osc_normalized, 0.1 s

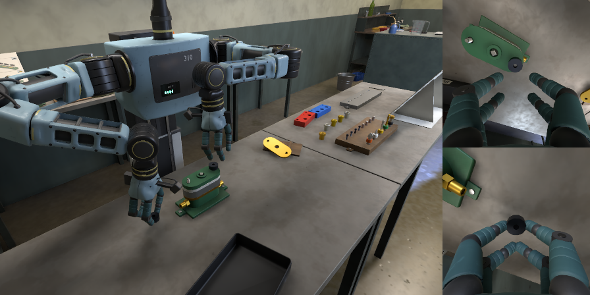R 314 -280 59, -10 -7 -99, 56 -83 0, 21, tips 18 -19 131, 19 18 131, -19 5 127, -19 -5 126. L 341 -40 162, 9 5 -99, -45 89 1, 38, tips 19 27 131, 19 -27 131, -19 -27 131, -19 27 131. Base. Camera 834 -503 554, -63 60 -49, 70 72 -2

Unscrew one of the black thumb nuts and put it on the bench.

[-0.006, -0.002, -0.042, 0.000, 0.000, 0.000, 0.89, 0.000, 0.000, 0.000, 0.000, 0.000, 0.000, 0.000, 0.000, 0.000, 0.000, 0.000, 0.000, -0.002, -0.009, -0.015, -0.004, 0.003, -0.023, 0.32, 0.000, 0.000, 0.000, 0.000, 0.000, 0.000, 0.000, 0.000, 0.000, 0.000, 0.000, 0.000, 0.000, 0.000, 0.000]
